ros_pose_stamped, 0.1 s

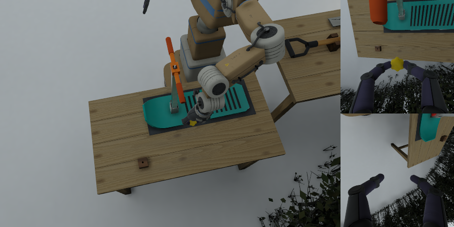R 345 -64 354, 43 36 -83, 13 88 45, 60, tips 0 -38 146, 0 38 147. L 266 636 441, 14 -9 -99, -99 -5 -13, 21, tips 0 19 145, 0 -18 146. Base. Camera 421 947 1379, -7 -36 -93, -98 21 -1
right_pose: {position: {x: 0.3450, y: -0.0635, z: 0.3542}, orientation: {x: 0.116, y: 0.949, z: 0.213, w: 0.202}}
right_gripper: {position: 0.0599}
right_thumb: {thumb_x: 0.0000, thumb_y: -0.0384, thumb_z: 0.1458}
right_index: {index_x: 0.0000, index_y: 0.0381, index_z: 0.1465}
left_pose: {position: {x: 0.2663, y: 0.6357, z: 0.4415}, orientation: {x: -0.719, y: 0.690, z: -0.082, w: 0.014}}
left_gripper: {position: 0.0206}
left_thumb: {thumb_x: 0.0000, thumb_y: 0.0192, thumb_z: 0.1448}
left_index: {index_x: 0.0000, index_y: -0.0181, index_z: 0.1460}
base: {forward: 0.0000, left: 0.0000, turn_left: 0.000}

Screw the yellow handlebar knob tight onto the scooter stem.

right_pose: {position: {x: 0.3451, y: -0.0638, z: 0.3539}, orientation: {x: 0.116, y: 0.949, z: 0.213, w: 0.201}}
right_gripper: {position: 0.0601}
right_thumb: {thumb_x: 0.0000, thumb_y: -0.0381, thumb_z: 0.1459}
right_index: {index_x: 0.0000, index_y: 0.0382, index_z: 0.1464}
left_pose: {position: {x: 0.2911, y: 0.6143, z: 0.4894}, orientation: {x: -0.738, y: 0.669, z: -0.087, w: 0.014}}
left_gripper: {position: 0.0061}
left_thumb: {thumb_x: 0.0000, thumb_y: -0.0043, thumb_z: 0.1341}
left_index: {index_x: 0.0000, index_y: 0.0180, index_z: 0.1269}
base: {forward: 0.0000, left: 0.0000, turn_left: -0.001}
